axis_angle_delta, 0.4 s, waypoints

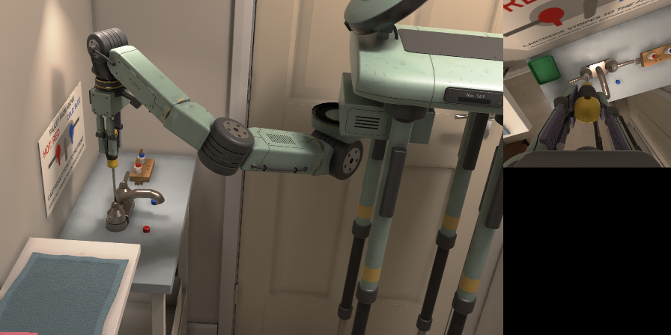R 760 82 239, 0 0 -100, -24 -97 0, 31. Camera 331 1394 954, 6 -87 -49, -99 -10 6

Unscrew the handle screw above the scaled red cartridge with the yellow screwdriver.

position: -0.1 0.0 -0.7; rotation: 0.54 -0.42 0.73 0.8; gripper: 2.1
